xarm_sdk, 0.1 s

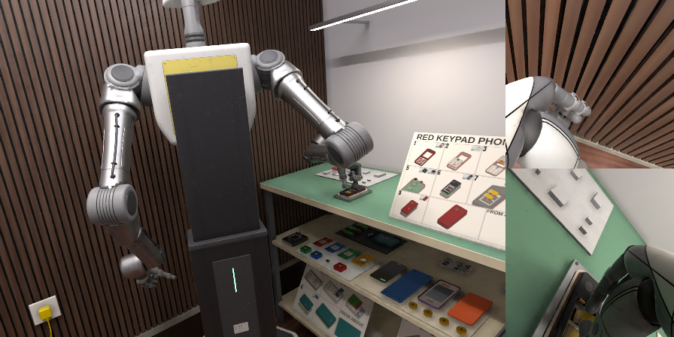R 96 -547 885, -26 -3 -97, 32 -95 -5, 1, tips 18 38 122, 19 63 124, 7 47 75, -11 44 67. L 168 250 623, 36 -67 -65, -63 -69 36, 104, tips 9 10 133, 25 -112 135, 6 -113 135, -11 -113 131. Base. Camera -1014 68 1319, 95 -18 -25, -22 -97 -11
right.set_servo_cartesian([95.7, -546.5, 885.1, -176.9, 14.7, 19.3])
right.set_gripper_position(9)
right.move_thumb(17.5, 37.7, 122.4)
right.move_index(18.7, 62.7, 123.7)
right.move_middle(6.9, 47.4, 75.2)
right.move_ring(-10.7, 44.4, 66.7)
left.set_servo_cartesian([167.8, 249.8, 622.9, 151.5, -41.9, -22.5])
left.set_gripper_position(850)
left.move_thumb(8.8, 9.9, 133.1)
left.move_index(24.9, -112.4, 134.9)
left.move_middle(6.4, -112.6, 135.3)
left.move_ring(-11.4, -113.3, 131.3)
base.move(0.0, 0.0, 0.0)

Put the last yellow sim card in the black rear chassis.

right.set_servo_cartesian([95.7, -546.6, 885.0, -176.9, 14.7, 19.3])
right.set_gripper_position(0)
right.move_thumb(16.6, 39.7, 121.0)
right.move_index(18.7, 60.9, 122.8)
right.move_middle(6.8, 47.4, 75.1)
right.move_ring(-10.7, 43.9, 66.9)
left.set_servo_cartesian([167.9, 249.8, 622.8, 151.5, -41.8, -22.5])
left.move_middle(6.5, -112.5, 135.3)
